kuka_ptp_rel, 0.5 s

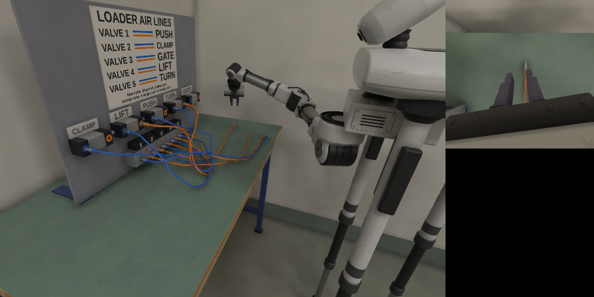R joints 67 98 -77 60 63 -94 63, 779 -491 146, 13 -48 -87, -96 -28 1, 22. Torso joints 564. Base. Camera 304 758 503, 36 -82 -44, -91 -41 2

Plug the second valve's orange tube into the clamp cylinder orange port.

PTP_REL {A1 -2.04, A2 -3.66, A3 -4.25, A4 -4.47, A5 -2.89, A6 1.56, A7 8.01}
SET_torso({t1 -1.1})
